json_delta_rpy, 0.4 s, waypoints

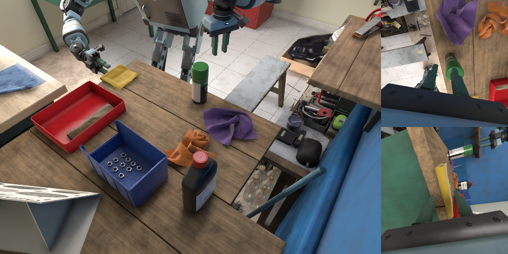R 475 -97 10, 23 97 -12, 4 12 99, 43. L 484 450 254, 1 0 -100, 79 -62 1, 30. Base. Camera 1253 670 750, -60 -26 -75, -39 92 -1

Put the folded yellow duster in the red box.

{"right": {"position": {"x": 2.5, "y": 9.7, "z": 0.2}, "grip": 0.36}, "base": {"forward": 0.1, "left": -0.1, "turn_left": 0.0}}
